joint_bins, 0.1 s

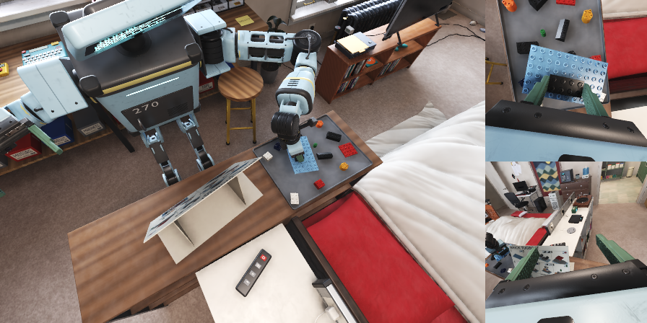R joints 57 79 20 141 -90 72 33, 387 -299 490, 86 39 -34, 42 -91 2, 110. L joints 118 61 -104 112 -111 94 123, 480 391 151, 13 39 -91, 94 -33 -1, 62. Torso joints 444. Base. Camera 775 -24 896, -42 24 -87, 48 88 1

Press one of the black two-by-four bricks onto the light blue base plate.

128 128 128 128 128 128 128 255 121 125 125 125 123 122 132 122 128 128 128 128
